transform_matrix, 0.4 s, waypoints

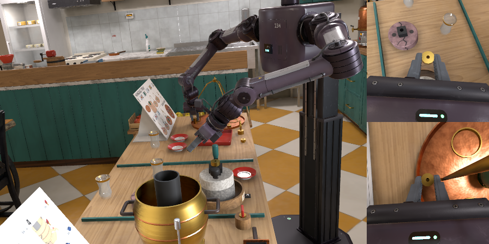R 264 -611 38, -23 -45 -86, -89 46 0, 23. L 593 153 192, 49 -51 -71, -72 -70 0, 22. Base. Camera 1009 1233 651, -33 -90 -30, -92 37 -10
right matrix: -0.398 -0.888 -0.230 0.264 -0.764 0.460 -0.453 -0.611 0.508 -0.004 -0.861 0.038; gripper: 0.023
left matrix: 0.498 -0.715 0.491 0.593 -0.506 -0.699 -0.506 0.153 0.705 0.003 -0.709 0.192; gripper: 0.022
base: 0.000 0.000 0.000

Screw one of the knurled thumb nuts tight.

right matrix: -0.559 -0.766 -0.317 0.266 -0.660 0.643 -0.389 -0.612 0.502 -0.008 -0.865 0.037; gripper: 0.014
left matrix: 0.497 -0.715 0.491 0.592 -0.506 -0.699 -0.506 0.153 0.705 0.003 -0.709 0.192; gripper: 0.013
